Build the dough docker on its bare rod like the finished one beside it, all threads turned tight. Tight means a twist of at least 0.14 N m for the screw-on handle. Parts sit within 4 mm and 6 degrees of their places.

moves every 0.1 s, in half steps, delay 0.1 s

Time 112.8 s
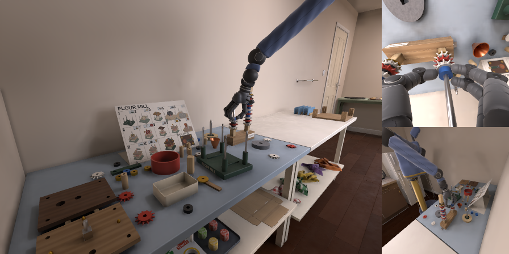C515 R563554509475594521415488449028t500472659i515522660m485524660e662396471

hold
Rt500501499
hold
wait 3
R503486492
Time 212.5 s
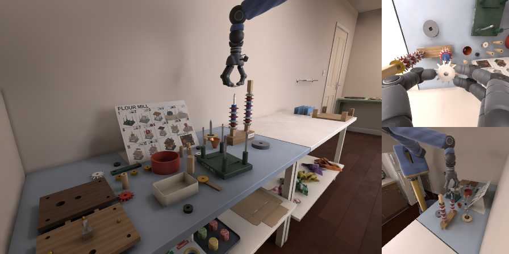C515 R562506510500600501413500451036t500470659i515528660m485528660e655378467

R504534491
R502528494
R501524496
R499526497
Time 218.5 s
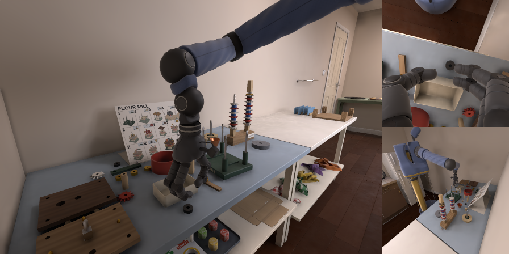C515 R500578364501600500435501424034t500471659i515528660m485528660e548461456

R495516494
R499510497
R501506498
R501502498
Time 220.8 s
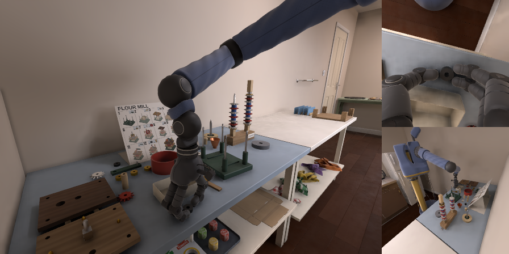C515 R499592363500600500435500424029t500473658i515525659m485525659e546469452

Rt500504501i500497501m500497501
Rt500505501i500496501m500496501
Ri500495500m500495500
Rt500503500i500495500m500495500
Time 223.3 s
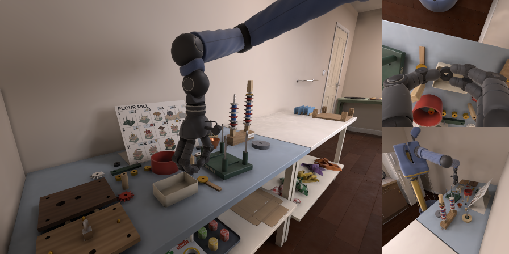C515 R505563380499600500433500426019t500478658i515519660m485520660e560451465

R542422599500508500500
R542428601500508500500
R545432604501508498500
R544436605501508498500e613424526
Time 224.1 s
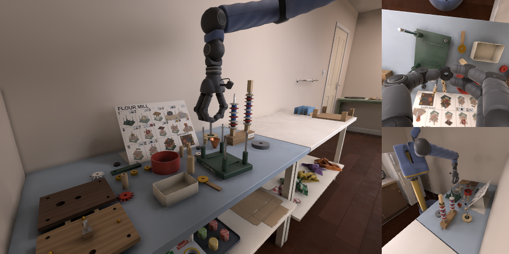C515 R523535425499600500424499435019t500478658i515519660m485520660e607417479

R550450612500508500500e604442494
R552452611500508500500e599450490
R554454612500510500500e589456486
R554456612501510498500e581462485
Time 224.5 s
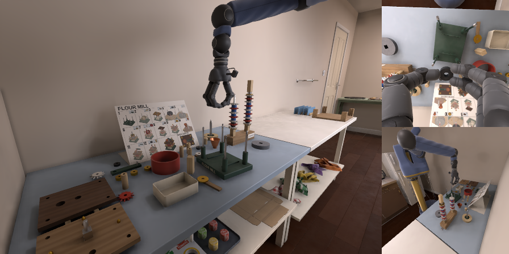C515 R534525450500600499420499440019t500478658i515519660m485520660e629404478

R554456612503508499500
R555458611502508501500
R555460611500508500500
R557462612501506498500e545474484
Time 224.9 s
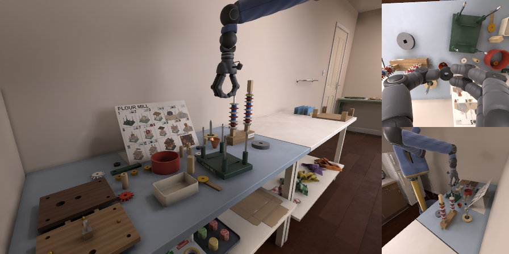C515 R545517474499600499416499445019t500478658i515519660m485520660e646395474

R555464611503506499500e536480486
R553466607503506499500e528482488
R548470593501506498500
R541474579
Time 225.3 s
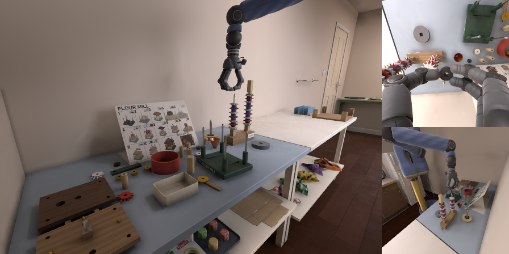C515 R558509500500600499414500449019t500478658i515519660m485520660e657389470

R528482555503502499500e496474492
R518488534e484464491
R512492518e483474496
R506494509e490492500
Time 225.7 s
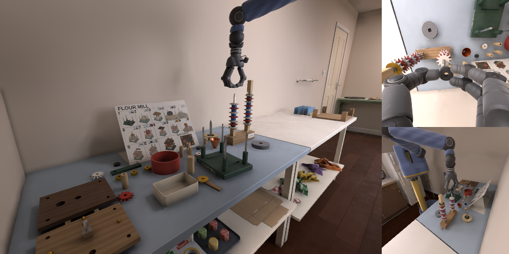C515 R562506509500600500413500450019t500478658i515519660m485520660e657382468

R502496504
R502498501
hold
hold
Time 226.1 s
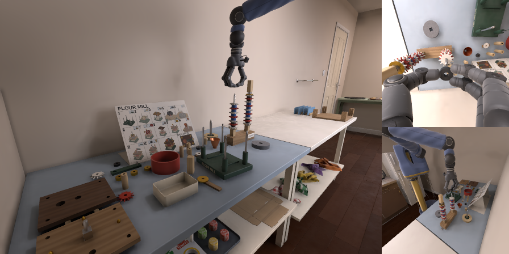C515 R563506510500600500413500450019t500478658i515519660m485520660e657382468

R499496497
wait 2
Rt500502500m500496498
R498498496
hold
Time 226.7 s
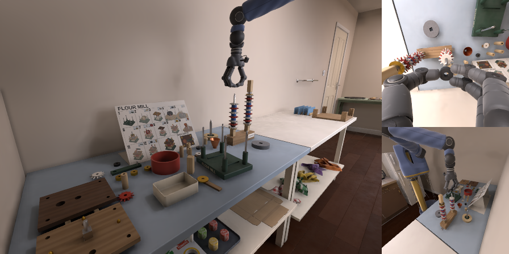C515 R563506510500600500413500450019t500478658i515519660m485519660e657382468

R498498496
Rt500501500i500498500m500497499
hold
hold
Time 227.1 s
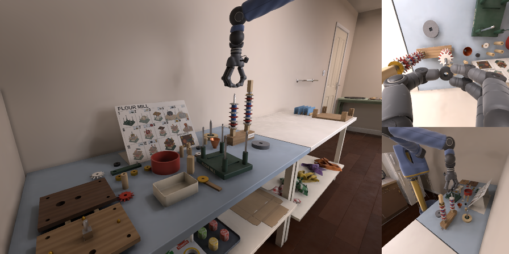C515 R562506510500600500413500450019t500477659i515519660m485519660e656382468

R501510496i500499499
R503524492502500501500m500498499
R502532489504500501500
R502530489i500499500
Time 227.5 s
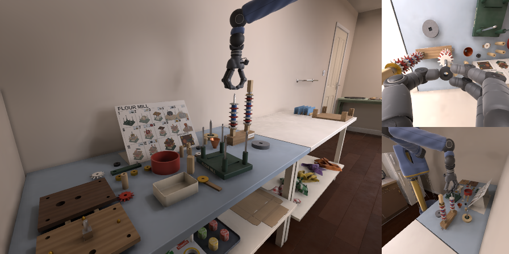C515 R563510510500600501413500450019t500477659i515519660m485519660e656383468

R503526492
R502522497
R501524498
R499528497
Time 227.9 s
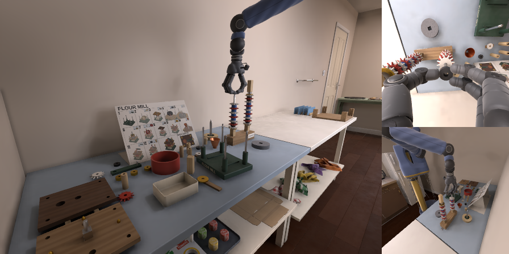C515 R563516509500600502413501450019t500477659i515519660m485519660e656384469

R499532497
R499538497
R499536497
R501530496
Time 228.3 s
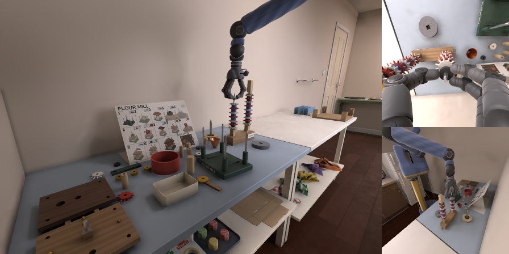C515 R563524509500600502413501450019t500477659i515519660m485519660e654387470

R499516497
R501506496
R502500497t500501500i500499500m500499500
Rt500499500i500501500m500501500
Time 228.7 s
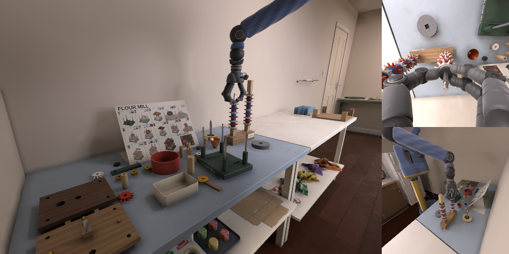C515 R563528509500600502413501450019t500477659i515519660m485519660e653389471

Rt500498500i500502500m500502500
Rt500496500i500504500m500504500
Rt500495500i500505500m500505500
Rt500494500i500508500m500507500
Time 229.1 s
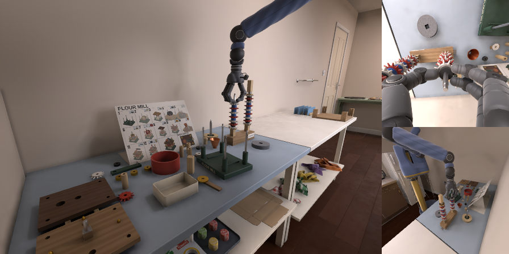C515 R563528509500600502413501450026t500474659i515522660m485523660e653389471

Rt500496499
Rm500504500
hold
hold
hold
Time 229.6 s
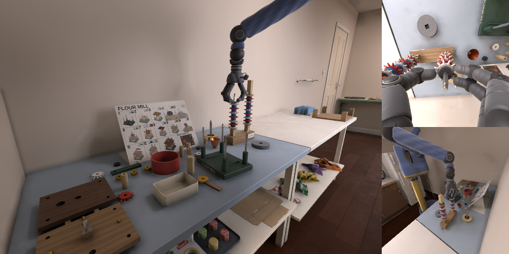C515 R563528509500600502413501450036t500470658i515529660m485529660e653389471

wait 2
R504486491e501510503
R508476481e511502498
R519480465
R528490449t500497500i500503500m500503500
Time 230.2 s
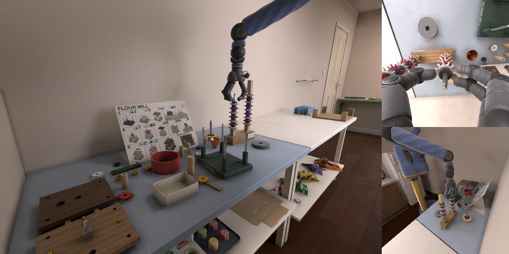C515 R564526506500600502413501450036t500470658i515529660m485529660e655389471

R529496437500498500500t500493503i500507502m500508502
R525498432500496500500m500507502
R503504422498490499500e507504500
R475510413498484499500t500498500e485518511
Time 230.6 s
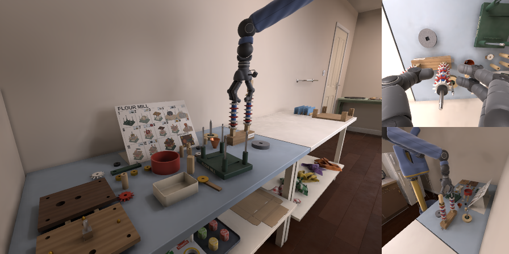C515 R570526491500600503415501447049t500463661i515535662m485535662e662386467

R447518403498476499500
R429524398496470499500
R417528397496466499500
R412526399497462501500
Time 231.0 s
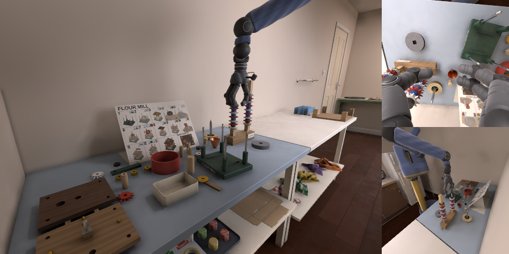C515 R558530473500600501426501433051t500462661i515535662m485536662e655389471

R408526401497458501500e401552532
R407524402498456499500e395560530
R405524406498454499500e388564525
R402522409500452500500e385566519
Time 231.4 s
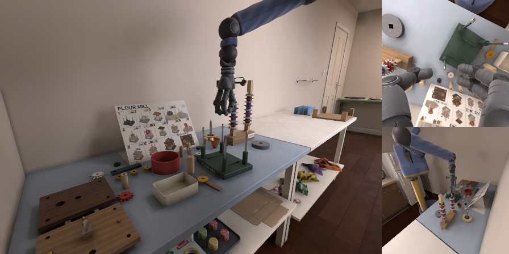C515 R539536452500600500450500413051t500462661i515535662m485536662e634399477

R398520411499450502500e383570512
R397520413499450502500e378576504
R396520414500450500500e377578499
R395520416502448501500e378584491
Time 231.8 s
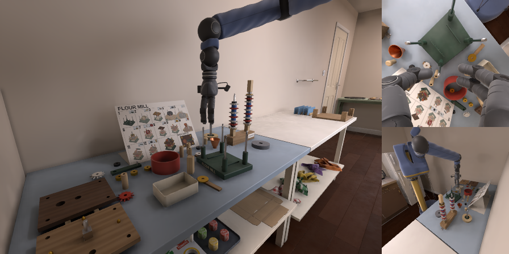C515 R514542432501600500489500401051t500462661i515535662m485536662e602418479

R397520417501448503500e382584482
R397520417499450502500e383580473
R398524418500452500500e384580464
R397524417502452501500
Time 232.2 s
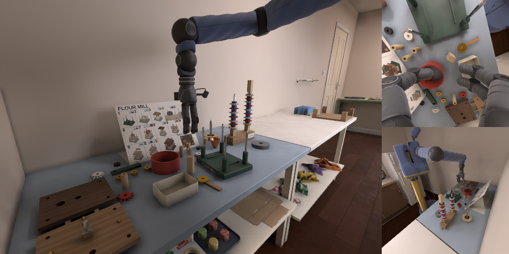C515 R494546416500600499522499403051t500462661i515535662m485536662e583431475

R400530417502454501500
R398530418501456503500
R398532418501458503500
R400534419501462503500e397554432
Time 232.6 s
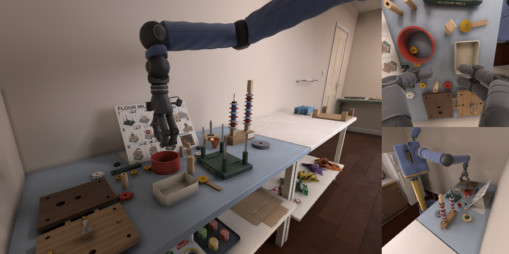C515 R472553399501600499554499416051t500462661i515535662m485536662e558448464

R405538423502466501500e402546428
R409538428501470503500e412542427
R425538436501476503500e425522436
R443540452501484503500e437502447
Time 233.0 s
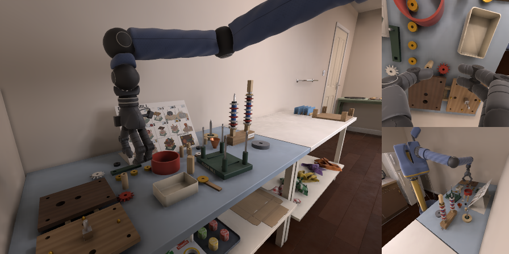C515 R450563381501600499574499433051t500462661i515535662m485536662e533459445

R466540472502490504500e458490466
R485544487501494503500e476490481
R498538496e490498490
R503528499e495502494
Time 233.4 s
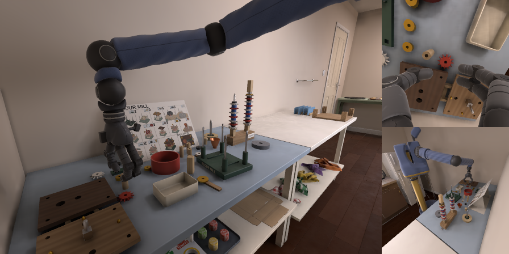C515 R445571377501600500578499437051t500462661i515535662m485536662e527457440

R504518501e498500499
R503510499
R501504498
hold
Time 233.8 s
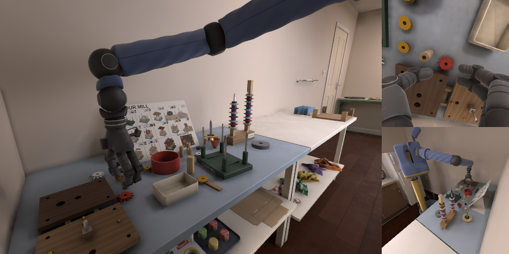C515 R445576377500600500577500437051t500462661i515535662m485536662e526457439

hold
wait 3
R506496499
R507496500
hold
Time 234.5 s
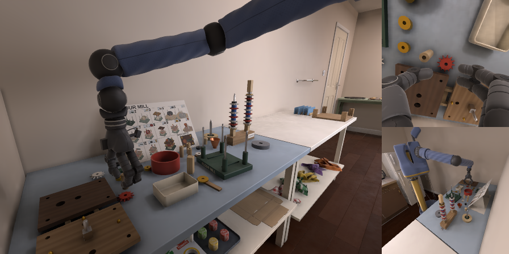C515 R445576377500600500577500437051t500462661i515535662m485536662e526457440

hold
hold
R501510498t500501499i500500499m500499499
R501524498
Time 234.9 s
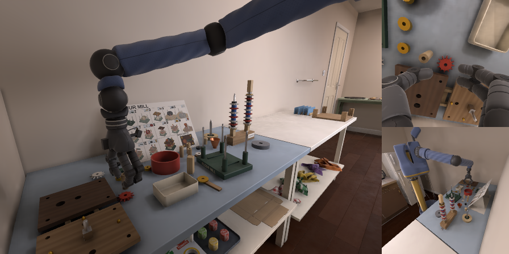C515 R445576378500600500577500437051t500462661i515535662m485536662e526457440

R504534498t500501499
R501536498i500500499m500500499
R501536498
R503536499
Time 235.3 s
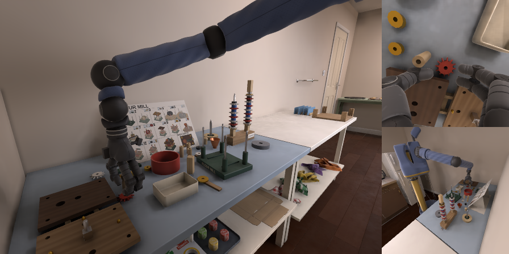C515 R445584377500600500577499437049t500463659i515535661m485535661e526460438

R504532498
R501524498
R503512499
R504504498
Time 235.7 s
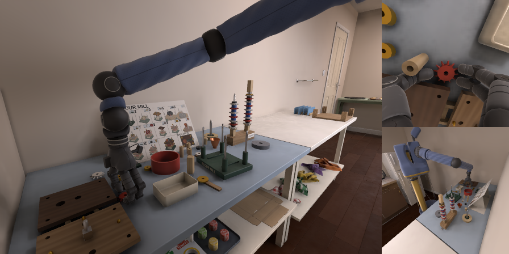C515 R445591378500600500577500437049t500463659i515535661m485535661e525463437

hold
R501498498
Rt500504499i500496499m500496499
Rt500505499i500495499m500495499
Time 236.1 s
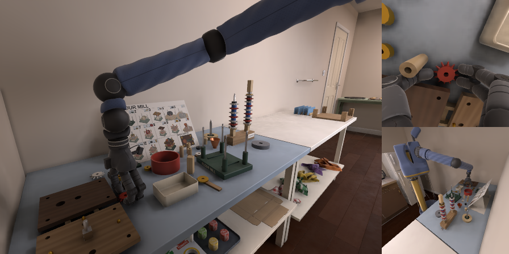C515 R445591378500600500577500437049t500464659i515535661m485535661e525464437

hold
Rt500498500i500501500m500495500
Rm500495500
Rt500504499i500498500m500498500
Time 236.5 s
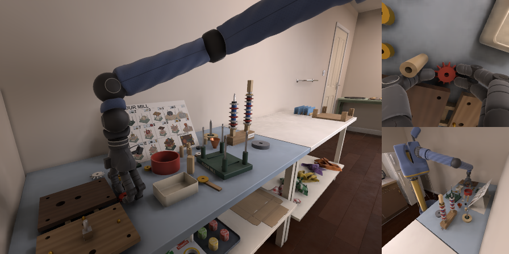C515 R445591378500600500577500437042t500466659i515532660m485530660e525464437

Ri500496499
Rm500500499
Rt500504499
Ri500498500
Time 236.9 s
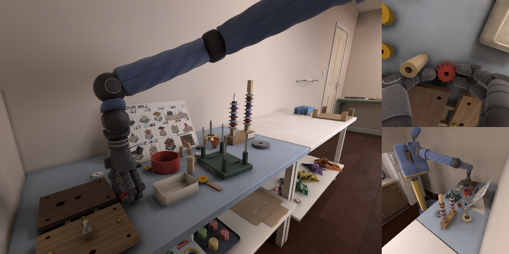C515 R445591378500600500577500437037t500469658i515530659m485529660e525464437

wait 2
R504494498m500498500
R504492498t500503499
R501490498
R501486498
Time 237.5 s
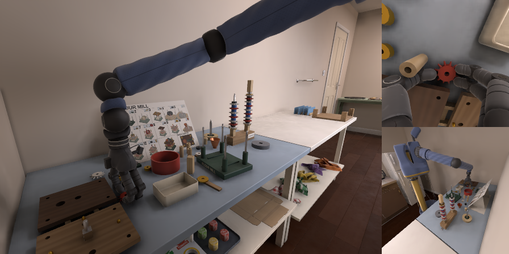C515 R445591377500600500577500437036t500470658i515529660m485529660e525464437

R501468498
R503450499
R503438499
R504434501
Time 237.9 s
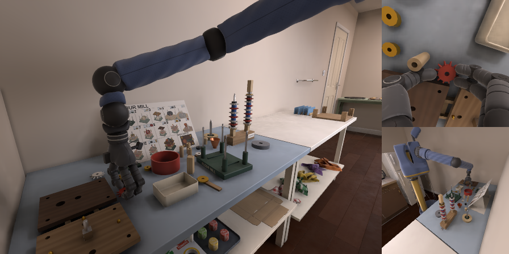C515 R445584377500600500577500437036t500470658i515529660m485529660e526460439

R516436516500506500500
R535442531500512500500
R556444553500518500500e550464551
R571444566500522500500
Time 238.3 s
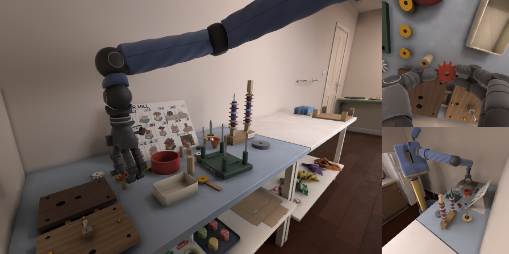C515 R449573381499600500575500433036t500470658i515529660m485529660e531456444

R583444576501526498500
R592446582499532497500
R592446585499536497500
R594448586499538497500
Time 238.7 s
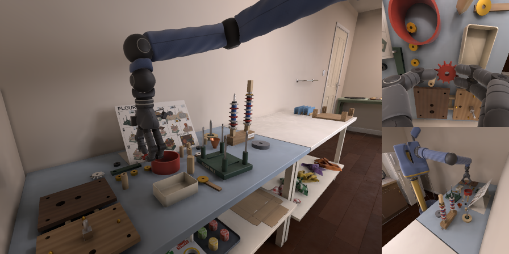C515 R465561397499600500561501420036t500470658i515529660m485529660e548447459

R594452586500540500500
R594452589500544500500
R597454588499546497500
R597454586499546497500
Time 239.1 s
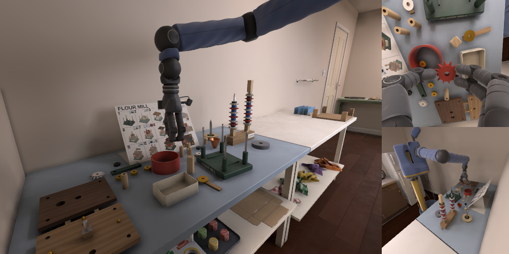C515 R484551416499600500534501406036t500470658i515529660m485529660e572437472

R595456587499546497500
R597458588498548499500e621452525
R597460588500548500500
R595458587500548500500
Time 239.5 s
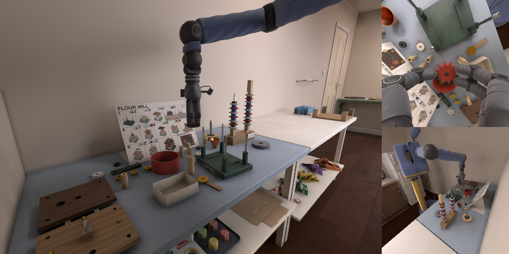C515 R505543435500600500500500400036t500470658i515529660m485529660e598425479

R594456589501548498500
R590452591501548498500
R585450595499546497500e608464494
R581448597498544499500e602474490
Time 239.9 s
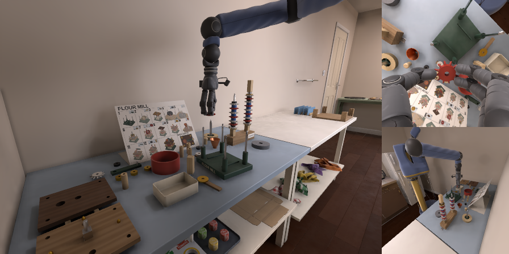C515 R527533457499600500461500408036t500470658i515529660m485529660e630413480

R578444599500544500500e597476486
R573442599501542498500e581472485
R569440598501540498500e569476484
R566438598501538498500e559478485
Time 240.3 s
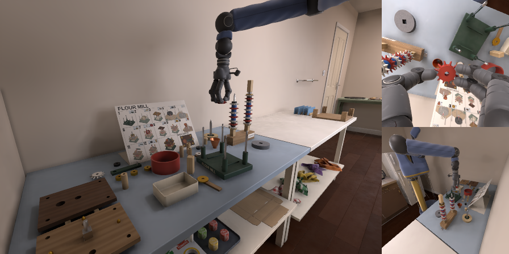C515 R541523476499600499437499422036t500470658i515529660m485529660e645409477

R563436599501534498500e549480485
R560438597501530498500e538482487
R551442588503524499500
R543450575501518498500
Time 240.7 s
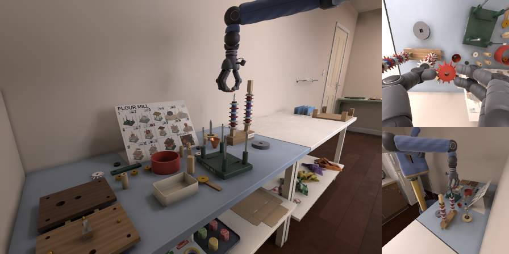C515 R554510497499600499419499441036t500470658i515529660m485529660e658404474

R529464554501512498500e497466493
R516474533501508498500e490456493
R509484518e487460494
R503488509e486468495
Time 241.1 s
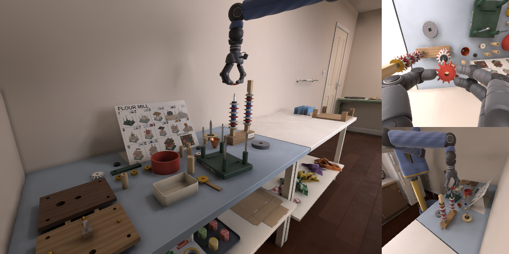C515 R561501511500600499413499450036t500470658i515529660m485529660e661395471

R502494504e485474497
R502496501502500501500e487480498
hold
hold
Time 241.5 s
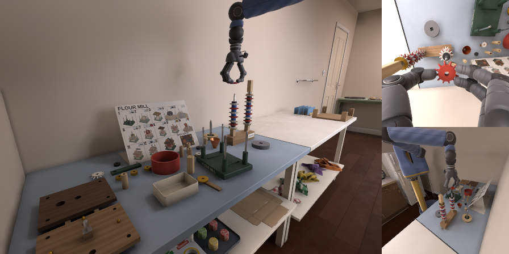C515 R562501512500600500413500450036t500470658i515529660m485529660e660390470

hold
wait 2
R498498496
hold
R498496496
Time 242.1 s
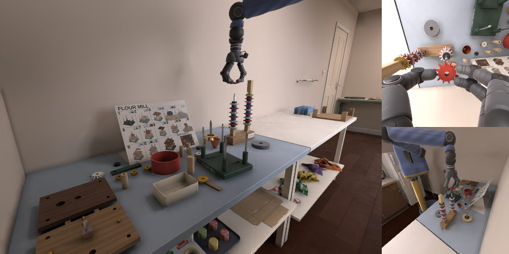C515 R562501512500600500413500450036t500470658i515529660m485529660e660390470

hold
hold
R503512492e484490501
R505528489e485476497
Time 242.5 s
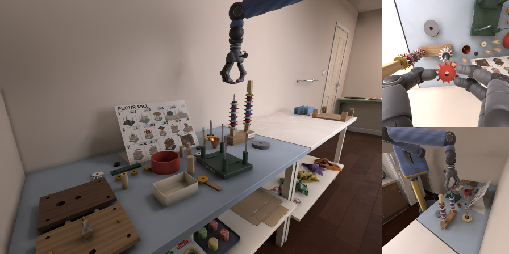C515 R562501512500600500413500450036t500470658i515529660m485529660e660390470

R506536487499500502500e490490500
R506538487499500504500
R506538487
R507534490
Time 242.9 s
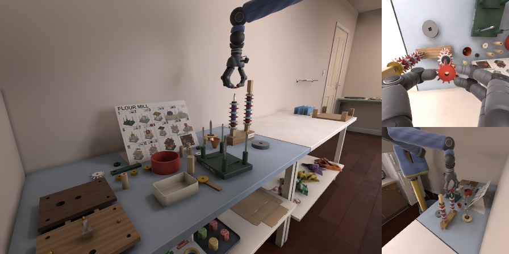C515 R563509510498600500413498450036t500470658i515529660m485529660e660388469

R503526492
R501522496
R499520497
R499524497
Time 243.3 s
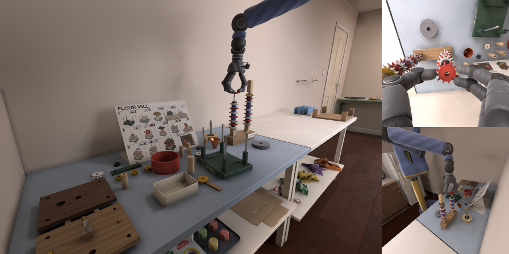C515 R563515509498600500413498450036t500470658i515529660m485529660e660390470

R499528497
R499530497
R501526498
R499520497
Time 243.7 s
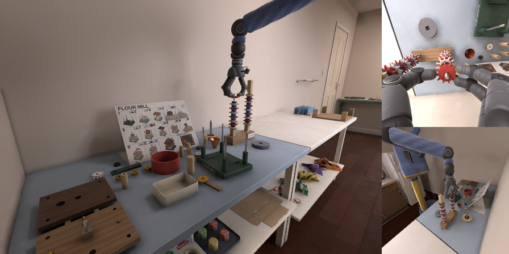C515 R564521509498600500413498450036t500470658i515529660m485529660e658392471

R499512497
R499506497
Rt500500501i500500501m500500501
Rt500495504i500505504m500505504
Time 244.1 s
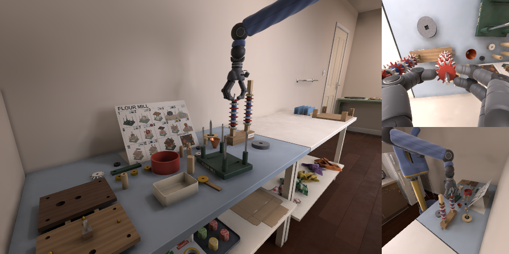C515 R564525509498600500413498450036t500470658i515529660m485529660e658393471

Rt500491505i500508505m500508505
Ri500508504m500508504
Rt500495501
hold
